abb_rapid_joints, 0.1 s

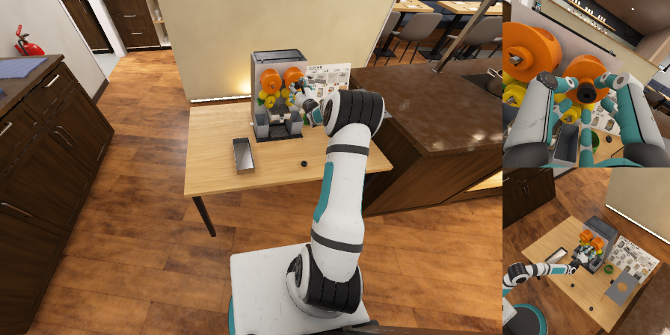R joints 19 45 88 -28 -46 137, 881 -198 327, 100 0 -1, 0 -89 -45, 52, tips 0 -33 146, 32 -11 146, 20 27 147, -20 28 146, -32 -10 146. Torso joints 603. Base. Head -9 52. Camera 18 174 823, 61 -9 -78, -15 -99 0
MoveAbsJ [19.3,44.8,87.5,-28.0,-45.5,137.3], vmax, fine, tool0;
g_MoveTo 51.7;
Set_thumb [0.0,-33.5,146.1];
Set_index [31.9,-11.0,146.2];
Set_middle [20.1,27.3,146.9];
Set_ring [-20.0,27.6,146.3];
Set_little [-32.0,-10.0,146.3];
Set_torso [603.3];
Set_base [0.0,0.0,0.0];
Set_head [-8.6,51.5];

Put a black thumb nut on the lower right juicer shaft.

MoveAbsJ [20.0,40.9,93.5,-28.1,-45.5,133.4], vmax, fine, tool0;
g_MoveTo 51.6;
Set_thumb [0.0,-33.4,146.1];
Set_index [32.1,-11.0,146.2];
Set_middle [20.1,27.1,146.4];
Set_ring [-19.9,27.6,146.4];
Set_little [-32.0,-10.1,146.3];
Set_base [0.0,0.1,0.0];
